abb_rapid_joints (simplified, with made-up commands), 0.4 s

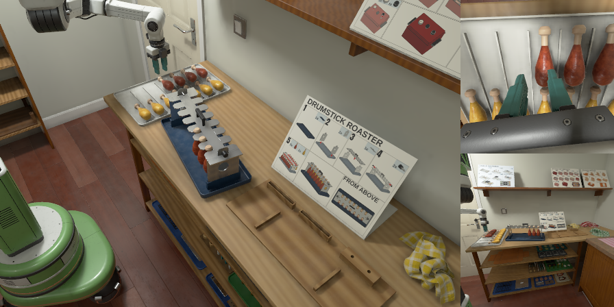R joints -62 75 103 103 -72 -82 41, 743 53 1006, -1 0 -100, 100 9 0, 33. Torso joints 594. Base. Camera 24 -1334 1905, 46 56 -68, 77 -63 0
MoveAbsJ [-61.8,75.0,102.6,102.6,-72.5,-81.8,40.9], v10, fine, tool0;
g_MoveTo 33.0;
Set_torso [593.8];
Set_base [0.0,0.0,0.0];

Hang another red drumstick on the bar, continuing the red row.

MoveAbsJ [-65.6,73.7,105.0,93.7,-72.5,-76.9,61.2], v200, fine, tool0;
Set_base [0.0,0.2,0.0];
